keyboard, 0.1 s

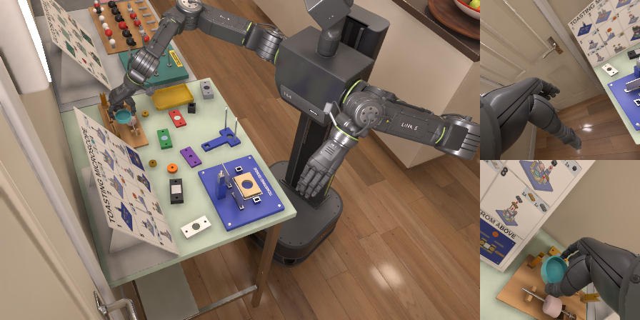R -328 926 956, -1 100 0, -93 -1 -37, 33, tips 12 9 105, 13 70 105, 5 38 53, -8 34 48, -18 34 43. L 229 749 586, 0 100 0, 73 0 68, 81, tips 13 10 103, 18 -89 104, 3 -90 105, -11 -90 102, -24 -88 86. Base. Camera 1046, 5 76 64, 100 -6 0

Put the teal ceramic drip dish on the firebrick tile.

R> d20 r4 s9 q3 x15 ring -1 1 -1 little 0 1 -1
